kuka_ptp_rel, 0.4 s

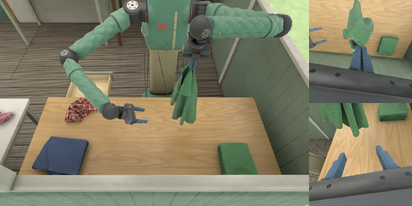R joints 73 51 -77 94 133 -67 -74, 793 -169 1144, -20 82 -54, 97 23 0, 70. L joints 112 34 -85 101 111 -103 -117, 714 72 1456, 0 0 -100, 13 99 1, 2. Torso joints 814. Base. Camera 1387 -121 2116, -57 1 -82, 2 100 1

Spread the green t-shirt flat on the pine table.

R: PTP_REL {A1 0.31, A2 -1.35, A3 0.27, A4 -1.70, A5 0.48, A6 -2.11, A7 -1.10}
L: PTP_REL {A1 -0.90, A2 -0.03, A3 1.48, A4 0.23, A5 -0.47, A6 -0.97, A7 -12.88}
L: GRIP(3.6)
